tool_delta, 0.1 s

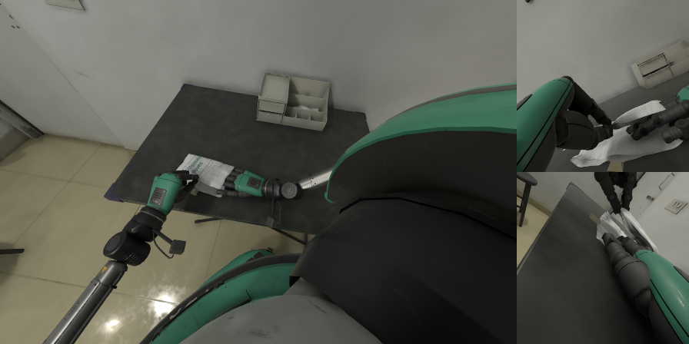R -41 560 268, -41 90 15, -84 -44 31, 30, tips 55 104 74, 27 143 97, 4 153 102, -18 145 97, -40 123 86. L -153 454 259, 34 64 69, -5 74 -67, 0, tips 13 -41 125, 16 -53 126, 6 -45 63, -10 -43 56, -22 -42 51. Camera 1275, 7 84 54, 100 -8 0

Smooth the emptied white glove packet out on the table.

R500499499501500500498t500500500i500499502m500499502r500500500l500500500 L500500500t503482493i503516494m500500500r500500500l500500500
